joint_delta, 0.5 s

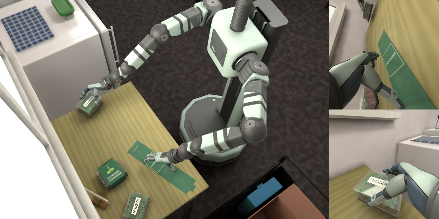R joints 95 -10 14 41 20 8 63, 784 -80 81, 60 50 -63, 64 -77 -1, 81, tips 13 -11 103, 17 83 106, 4 83 105, -10 83 102. L joints 111 62 38 95 15 2 -108, 556 357 25, 24 24 -94, -72 69 -1, 81, tips 12 31 88, 18 -110 90, 3 -110 91, -11 -111 88. Torso joints 682. Base. Camera 701 790 1297, -18 -48 -86, -94 35 0

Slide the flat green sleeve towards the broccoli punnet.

R506502501512500506502486t500512503i500494502m500495500r500499500 L495501498500493502498500t500499501i500500500m500500500r500500500 B500500500
